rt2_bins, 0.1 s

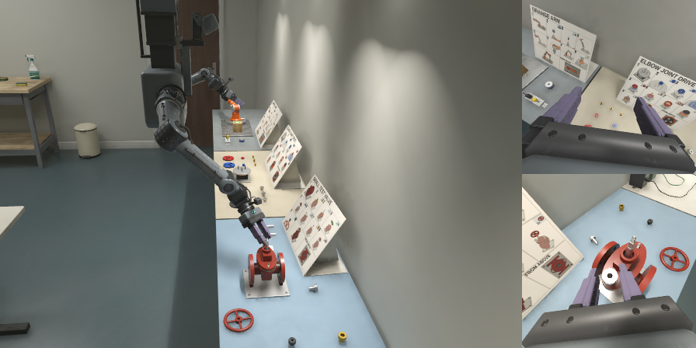R 417 -662 975, 49 -57 -66, -68 -72 12, 37. L 393 546 1209, 72 26 -64, 34 -94 0, 94. Base. Camera 223 -1958 1856, 12 90 -42, 99 -12 3

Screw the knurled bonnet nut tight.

0 128 128 129 137 139 132 155 128 128 128 128 128 128 0 128 128 128
